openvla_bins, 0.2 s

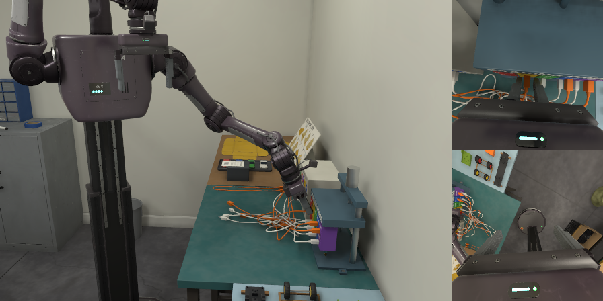R -200 -165 927, -1 96 29, -89 13 -44, 110. L 291 207 1312, 47 85 22, -7 29 -95, 24. Base. Camera 706, 0 -96 -29

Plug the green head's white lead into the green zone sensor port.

128 128 128 128 128 128 255 125 122 127 128 126 128 55 128 128 128
